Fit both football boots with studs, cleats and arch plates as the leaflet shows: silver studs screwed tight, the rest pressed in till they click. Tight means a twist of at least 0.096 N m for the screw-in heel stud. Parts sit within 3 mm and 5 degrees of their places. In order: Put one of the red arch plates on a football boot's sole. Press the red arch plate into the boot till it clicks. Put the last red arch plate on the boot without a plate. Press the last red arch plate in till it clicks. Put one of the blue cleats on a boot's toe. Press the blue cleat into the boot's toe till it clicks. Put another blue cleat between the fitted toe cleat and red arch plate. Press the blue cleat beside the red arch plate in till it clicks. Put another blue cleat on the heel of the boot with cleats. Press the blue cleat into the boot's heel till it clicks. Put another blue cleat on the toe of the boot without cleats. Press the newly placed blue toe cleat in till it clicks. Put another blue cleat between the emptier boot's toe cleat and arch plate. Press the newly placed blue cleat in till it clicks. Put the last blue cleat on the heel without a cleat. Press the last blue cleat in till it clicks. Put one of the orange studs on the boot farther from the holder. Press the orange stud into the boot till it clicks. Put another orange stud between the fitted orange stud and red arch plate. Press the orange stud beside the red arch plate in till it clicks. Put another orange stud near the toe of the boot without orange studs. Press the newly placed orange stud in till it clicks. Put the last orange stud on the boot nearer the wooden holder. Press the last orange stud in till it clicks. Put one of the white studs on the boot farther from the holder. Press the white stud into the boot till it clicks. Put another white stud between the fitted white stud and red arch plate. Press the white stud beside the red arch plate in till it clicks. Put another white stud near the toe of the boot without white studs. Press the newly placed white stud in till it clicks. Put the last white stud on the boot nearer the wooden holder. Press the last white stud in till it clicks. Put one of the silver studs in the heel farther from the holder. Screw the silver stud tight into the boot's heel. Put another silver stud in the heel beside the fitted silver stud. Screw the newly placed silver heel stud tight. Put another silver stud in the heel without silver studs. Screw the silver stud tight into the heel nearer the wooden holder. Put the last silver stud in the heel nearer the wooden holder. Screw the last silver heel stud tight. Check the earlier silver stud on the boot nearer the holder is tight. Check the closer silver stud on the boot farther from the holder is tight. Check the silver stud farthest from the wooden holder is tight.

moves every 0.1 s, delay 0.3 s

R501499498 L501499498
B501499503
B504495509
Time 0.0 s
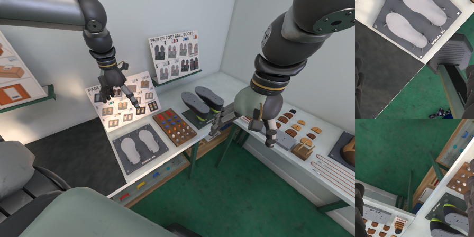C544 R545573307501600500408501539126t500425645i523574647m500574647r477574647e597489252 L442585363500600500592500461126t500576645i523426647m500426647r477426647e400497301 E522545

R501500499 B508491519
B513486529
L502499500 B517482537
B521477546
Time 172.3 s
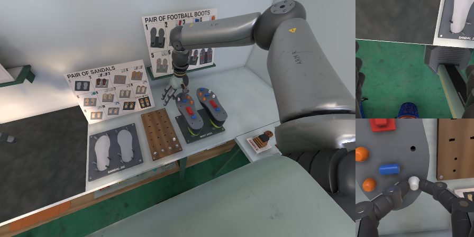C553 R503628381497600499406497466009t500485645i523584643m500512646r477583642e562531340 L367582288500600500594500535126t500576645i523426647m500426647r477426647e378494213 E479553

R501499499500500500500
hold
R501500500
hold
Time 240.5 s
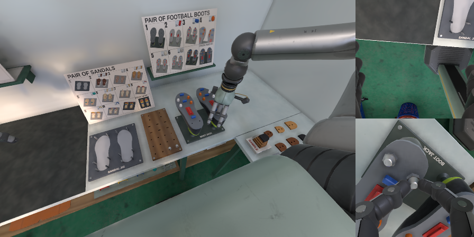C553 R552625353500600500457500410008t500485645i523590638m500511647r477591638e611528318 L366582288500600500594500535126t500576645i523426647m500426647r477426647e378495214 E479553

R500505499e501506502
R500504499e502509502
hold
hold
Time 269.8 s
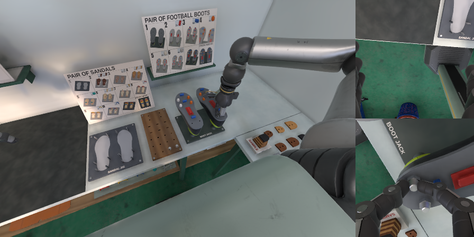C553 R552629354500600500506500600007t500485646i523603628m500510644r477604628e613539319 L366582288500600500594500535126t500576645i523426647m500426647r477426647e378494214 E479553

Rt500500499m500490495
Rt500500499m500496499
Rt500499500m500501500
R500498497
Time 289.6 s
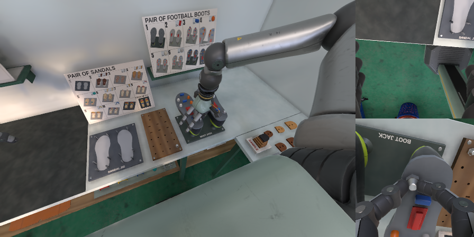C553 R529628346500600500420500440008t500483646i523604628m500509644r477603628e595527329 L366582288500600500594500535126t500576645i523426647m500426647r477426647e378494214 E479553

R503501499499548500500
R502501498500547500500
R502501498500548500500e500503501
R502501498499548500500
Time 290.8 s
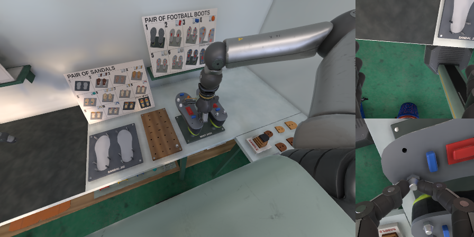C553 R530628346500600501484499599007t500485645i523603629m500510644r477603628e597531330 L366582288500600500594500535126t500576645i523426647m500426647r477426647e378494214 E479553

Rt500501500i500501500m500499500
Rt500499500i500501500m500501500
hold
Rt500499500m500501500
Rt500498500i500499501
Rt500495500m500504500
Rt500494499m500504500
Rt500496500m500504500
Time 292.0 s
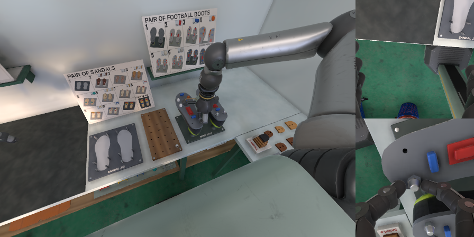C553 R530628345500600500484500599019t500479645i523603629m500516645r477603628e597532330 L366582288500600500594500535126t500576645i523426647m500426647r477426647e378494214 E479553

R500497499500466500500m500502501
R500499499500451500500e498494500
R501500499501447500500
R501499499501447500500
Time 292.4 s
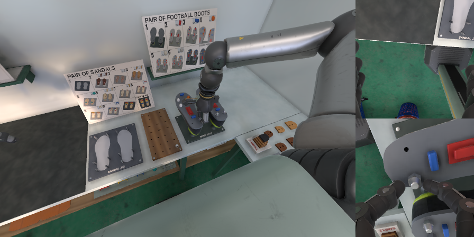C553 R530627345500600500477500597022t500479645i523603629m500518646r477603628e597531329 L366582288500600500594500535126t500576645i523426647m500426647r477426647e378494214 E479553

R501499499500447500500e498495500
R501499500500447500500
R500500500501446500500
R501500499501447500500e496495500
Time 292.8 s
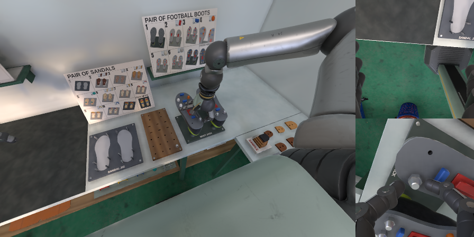C553 R530627345500600500415500553023t500479645i523603629m500520646r477603629e597530329 L366582288500600500594500535126t500576645i523426647m500426647r477426647e378494214 E479553

R501499499501446500500
R500499499501446500500
R500500499500446499500
R501500499500446499500e495494501
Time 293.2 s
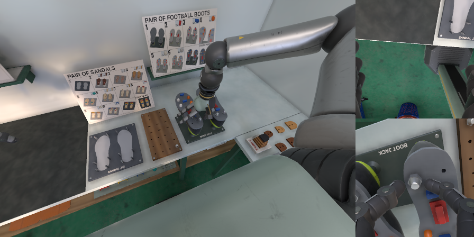C553 R530627345500600500403500475024t500479645i523603629m500520646r477603629e596528329 L366582288500600500594500535126t500576645i523426647m500426647r477426647e378494214 E479553

R501499499501447500500
R501499499501447500500
R501499499500447500500e497495500
R500499499500447500500e499503502
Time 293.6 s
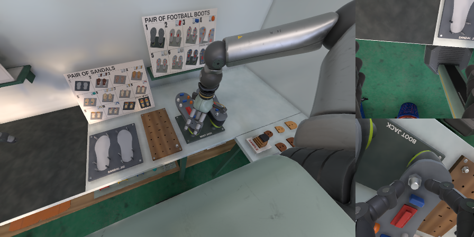C553 R530627345500600499453500412024t500479645i523603629m500520646r477603629e595526329 L366582288500600500594500535126t500576645i523426647m500426647r477426647e378494214 E479553

R500499499501447500500
R501500499501447500500
R501500500501446500500e497495500
R500499499500447500500
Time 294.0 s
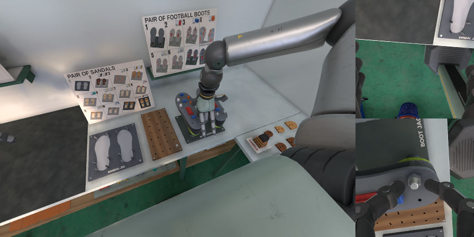C553 R530627345500600500532500405024t500479645i523603629m500520646r477603629e595525329 L366582288500600500594500535126t500576645i523426647m500426647r477426647e378494214 E479553

R500499499500447500500
R501499499501446500500e501505501
R501499499501446500500
R501500499500447500500
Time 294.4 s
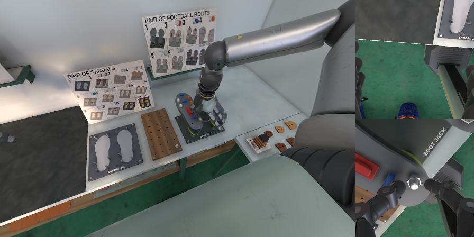C553 R530627345500600500591500458023t500479645i523603629m500520646r477603629e594524329 L366582288500600500594500535126t500576645i523426647m500426647r477426647e378495214 E479553

R500500499500447500500
R500499499501447500500e496494500
R501499499501446500500
R501500499501454500500
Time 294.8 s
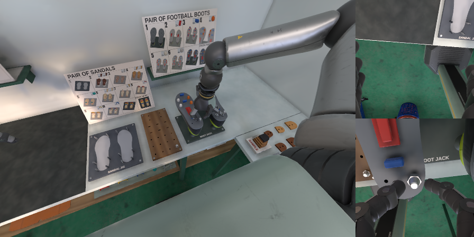C553 R530627345500600500592500539023t500479645i523603629m500520646r477603629e595525329 L366582288500600500594500535126t500576645i523426647m500426647r477426647e378495214 E479553

R501503499500468500500
R501504499500482500500
hold
hold
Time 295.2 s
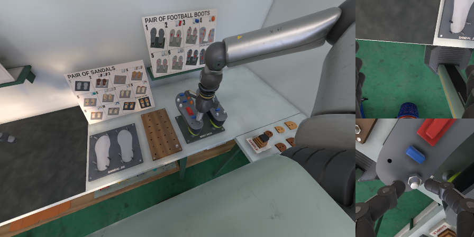C553 R530628345500600500539500592023t500479645i523603629m500520646r477603629e594524328 L366582288500600500594500535126t500576645i523426647m500426647r477426647e378495214 E479553

hold
Rt500506500i500501499m500488497r500501499
Rm500486495
Rt500506500m500486495
Ri500501499m500486494
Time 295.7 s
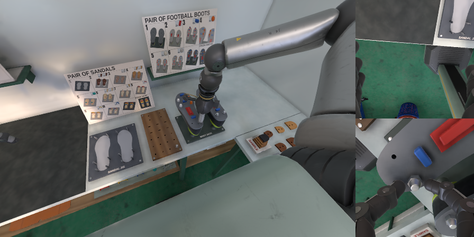C553 R530629345500600500524500597023t500479645i523603629m500520646r477603629e594524329 L366582288500600500594500535126t500576645i523426647m500426647r477426647e378495214 E479553

Rt500504499m500486493
Rt500506499
R500500498t500508498
Rt500510498
Rt500511497
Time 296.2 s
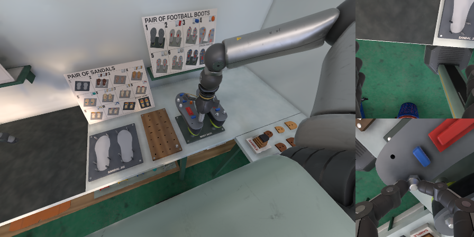C553 R530629346500600500524500597010t500483645i523603629m500511644r477604628e594524329 L366582288500600500594500535126t500576645i523426647m500426647r477426647e378495214 E479553

Rt500511496
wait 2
R500500499500521500500e498499501
R500500499500543500500
R500500499500551500500
R501500500500552501500e500506501
R501500500500550501500
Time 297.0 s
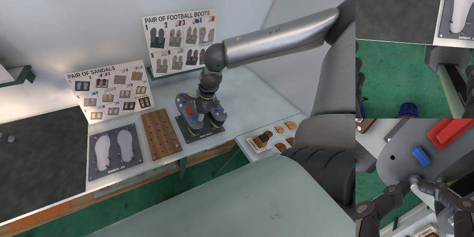C553 R530629345500600500536500593008t500486645i523603629m500512644r477604628e594524329 L366582288500600500594500535126t500576645i523426647m500426647r477426647e378495214 E479553

R501500499499550500500
R501500500499551500500e499504502
R501500500500552500500
R501500499500551500500
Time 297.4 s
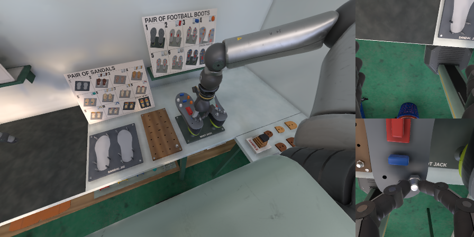C553 R530628345500600500587500549008t500486645i523603629m500512644r477604628e595526329 L366582288500600500594500535126t500576645i523426647m500426647r477426647e378495214 E479553

R501500499500551500500e500504501
R501500500499551500500
R501500500499551500500
R501500499500551500500e501502501
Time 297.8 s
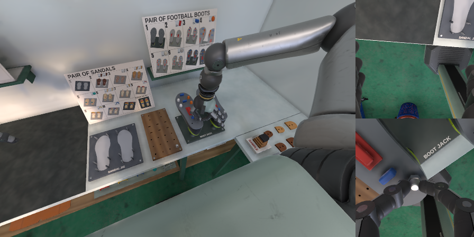C553 R530629345500600500597500474008t500486645i523603629m500512644r477604628e596528329 L366582288500600500594500535126t500576645i523426647m500426647r477426647e378495214 E479553

R501500499500552500500
R502500499499551500500
R502500499499552500500
R502500499500551500500e499502501
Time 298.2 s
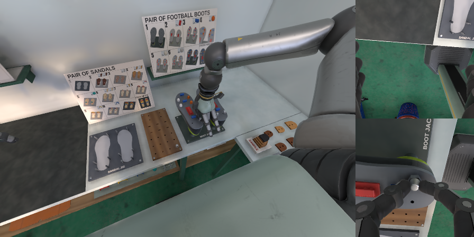C553 R530628345500600500542500409008t500486645i523603629m500512644r477604628e596529329 L366582288500600500594500535126t500576645i523426647m500426647r477426647e378494214 E479553

R502500499500550500500
R501500499499551500500
R501500499499552500500e501503501
R501500499500551500500
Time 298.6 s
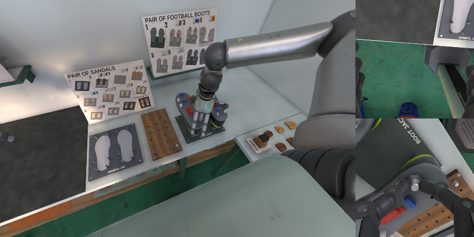C553 R530628345500600500474500403008t500486645i523603629m500512644r477604628e597531330 L366582288500600500594500535126t500576645i523426647m500426647r477426647e378494214 E479553

R501500499500551500500
R501500499499551501500e499498500
R501500499499552501500e499492499
R501500498500551500500
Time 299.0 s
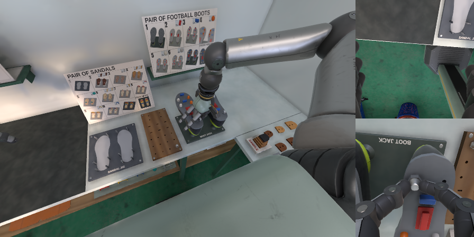C553 R530628346500600500409500458008t500486645i523603629m500512644r477604628e597533330 L366582288500600500594500535126t500576645i523426647m500426647r477426647e378494214 E479553

R501500498500551500500
R501501499500551500500e501502501
R501500499499552501500
R501500499500551501500
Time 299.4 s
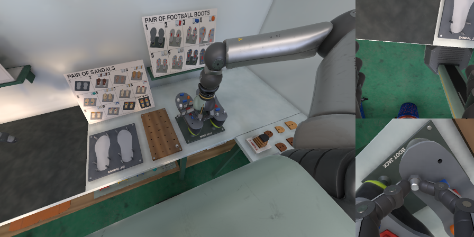C553 R530628346500600500406500534008t500487645i523603629m500512644r477604628e597532330 L366582288500600500594500535126t500576645i523426647m500426647r477426647e378494214 E479553

R501500499500548500500e498504502
R501500499500529500500
R500500499500510500500
hold
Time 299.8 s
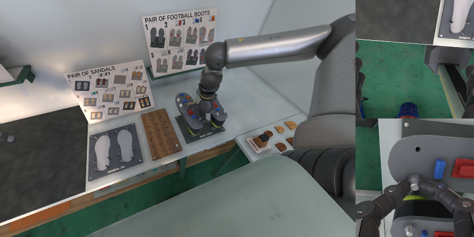C553 R530628346500600500458500591008t500486645i523603629m500512644r477604628e598534330 L366582288500600500594500535126t500576645i523426647m500426647r477426647e378494214 E479553

hold
Rt500499500m500489495
Rm500496498
R501498499i500501500m500501500
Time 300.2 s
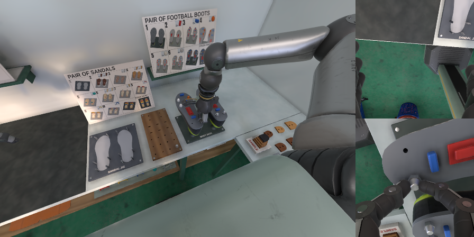C553 R530629346501600500483500599008t500487645i523603629m500512644r477604628e597534330 L366582288500600500594500535126t500576645i523426647m500426647r477426647e378495214 E479553

R501496499500496500500i500501500
R500496499500477500500m500502500
R500498499500457500500t500499500e498495500
R500499499501448500500t500495500i500499501m500505501
R500499499501446500500t500493500m500506502r500499501
R501499499500446500500m500506502e498496500
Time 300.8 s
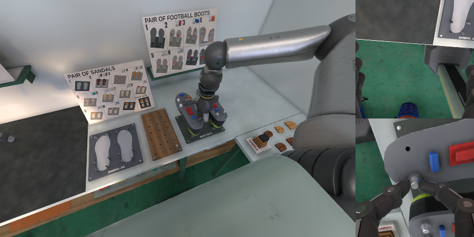C553 R530628345500600500469500595010t500485645i523604628m500513644r477604628e597534330 L366582288500600500594500535126t500576645i523426647m500426647r477426647e378495214 E479553

R501499500500447500500m500503502
R501499500501446500500e498495500
R501500499501447500500
R500500499500448500500
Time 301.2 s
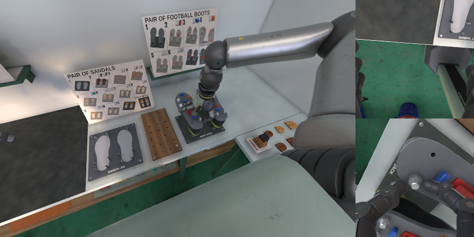C553 R530627345500600500410500543021t500480645i523603629m500519645r477603628e597531329 L366582288500600500594500535126t500576645i523426647m500426647r477426647e378494214 E479553

R501500499500447500500e497495500
R501499499501447500500
R500499499501446500500
R501499499500446500500e496495500
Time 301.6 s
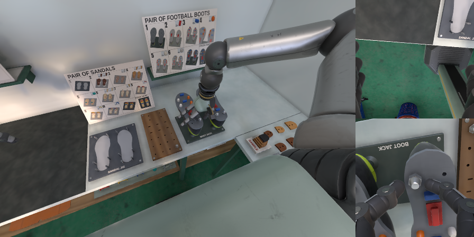C553 R530628345500600500404500473024t500478645i523603629m500520647r477603629e597531329 L366582288500600500594500535126t500576645i523426647m500426647r477426647e378495214 E479553

R501499499500447500500
R500499499501447500500
R500500499501446500500
R500500499501446500500e495494501
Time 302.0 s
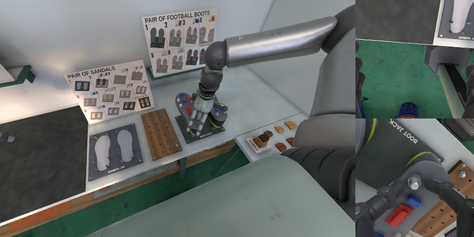C553 R530627345500600499463499407024t500478645i523603629m500520647r477603629e596528329 L366582288500600500594500535126t500576645i523426647m500426647r477426647e378494214 E479553

R501499499501447500500
R501499499501447500500
R498499498500447500500e495496501
R495499494500445500500
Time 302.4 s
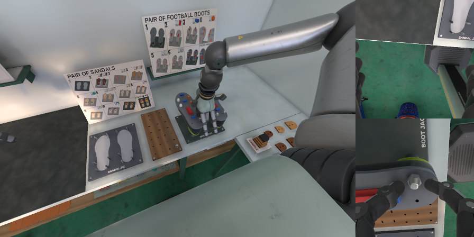C553 R530627345500600499533500406024t500478645i523603629m500520647r477603629e595526329 L366582288500600500594500535126t500576645i523426647m500426647r477426647e378494214 E479553

R497499496501446500500e500503501
R500499498500447500500e500504501
R502500500500446500500
R502500501500446500500
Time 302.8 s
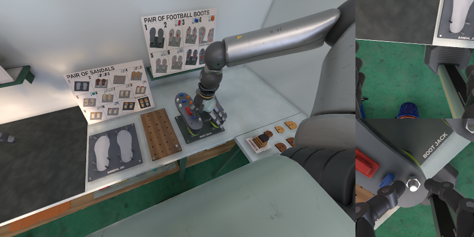C553 R530628345500600500595500469023t500479645i523603629m500520647r477603629e594524328 L366582288500600500594500535126t500576645i523426647m500426647r477426647e378494213 E479553

R501500500501447500500
R500499499501447500500e496493500
R500499498501448500500e498497500
R500501499500461500500e501507502
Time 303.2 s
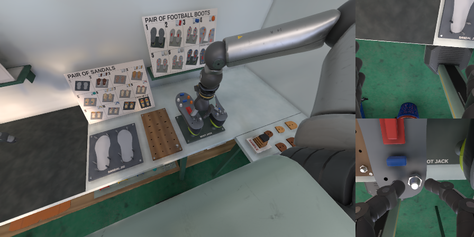C553 R530627345500600500592500539024t500478645i523603629m500520647r477603629e595525329 L366582288500600500594500535126t500576645i523426647m500426647r477426647e378494214 E479553

R501504499500475500500
R502503500500489500500
R501501499500497500500
hold
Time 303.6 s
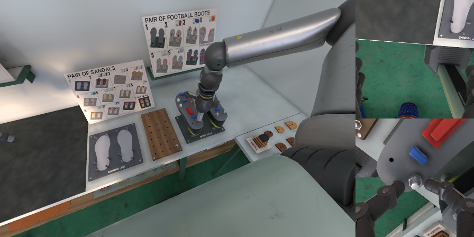C553 R530628345500600500533500594024t500478645i523603629m500520647r477603629e595525329 L367582288500600500594500535126t500576645i523426647m500426647r477426647e378494214 E479553

hold
R501499499
hold
Rt500507500i500501499m500488497r500501499
